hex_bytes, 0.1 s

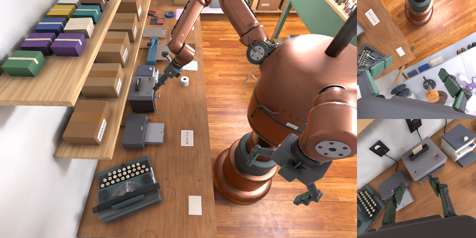R -119 784 815, -58 81 8, 32 14 94, 75. L 268 553 175, -1 100 0, 69 0 -73, 138. Camera 1042, 0 81 58, 100 0 0

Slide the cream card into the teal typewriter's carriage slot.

73C72B7E37C47C187F75A8868CD80F800800800000
